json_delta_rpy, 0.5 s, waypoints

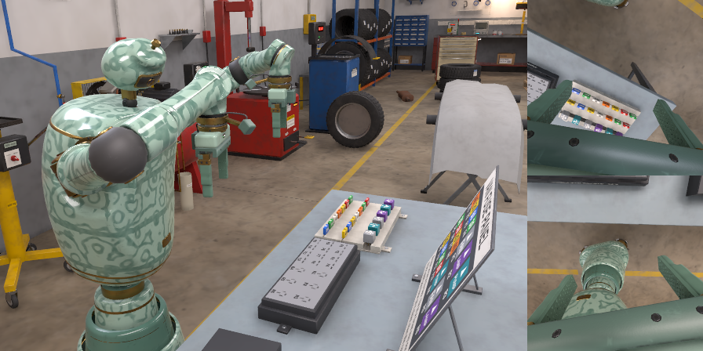R 371 -181 267, 0 0 -100, 0 -100 0, 110. L 451 215 298, 0 0 -100, 0 100 0, 110. Base. Camera 677 -1137 618, -19 93 -32, 98 19 -3

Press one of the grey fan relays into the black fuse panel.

{"right": {"position": {"x": -0.5, "y": 0.2, "z": 0.3}}, "left": {"position": {"x": -0.6, "y": 0.2, "z": 0.2}}, "base": {"forward": 55.4, "left": -14.2, "turn_left": -6.5}}
